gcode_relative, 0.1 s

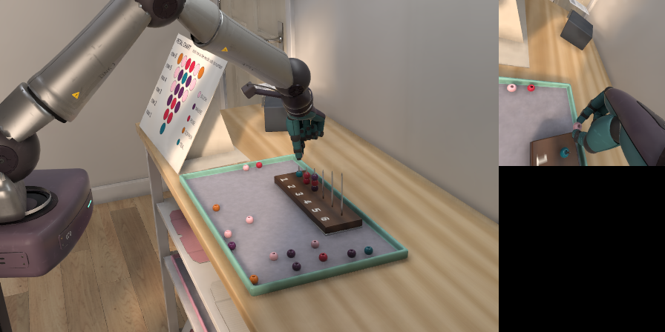R 555 404 72, 0 0 -100, 27 96 0, 2, tips 14 34 124, 16 60 125, 7 44 66, -9 41 59, -21 40 53. Camera 521 -921 598, -6 92 -39, 100 4 -5

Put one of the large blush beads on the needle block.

G91 G1 X6.4 Y-22.0 Z7.1 A0.0 B0.0 C-2.4 S0.0
M100 (middle) 0.1 0.1 -2.8
M100 (little) -0.5 1.0 -0.7
